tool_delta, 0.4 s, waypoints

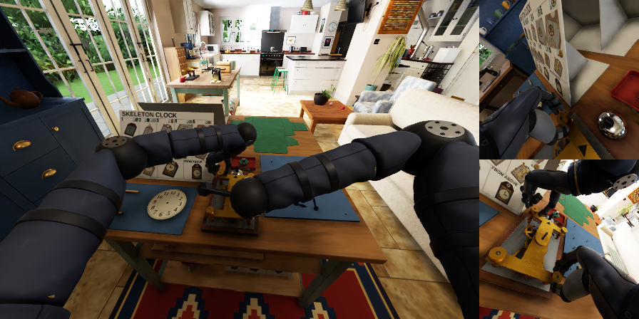R 31 424 298, 0 100 0, 26 0 97, 17, tips 16 31 124, 24 63 125, 6 62 125, -10 43 56, -22 42 51. L -77 422 482, 0 100 0, 94 0 -34, 28, tips 15 -25 124, 23 -69 126, 6 -69 125, -10 -40 66, -22 -39 59. Base. Camera 509, 0 60 80, 100 0 0

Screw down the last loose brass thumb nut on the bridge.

R500500500500500497501t500499500i500501500m500501500r500500500l501499500 L500500500499500503489t500495501i500507500m500506500l500500500
